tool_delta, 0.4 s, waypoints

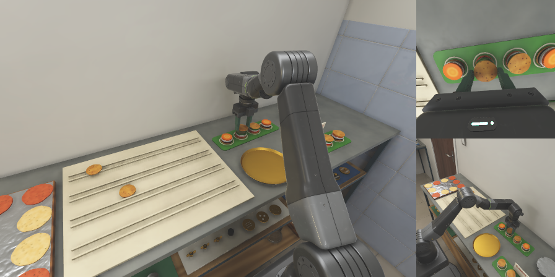R 182 539 826, 0 100 0, 87 0 49, 55. Base. Camera 601, 2 60 80, 100 -3 0

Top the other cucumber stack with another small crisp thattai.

R500500515500501500499
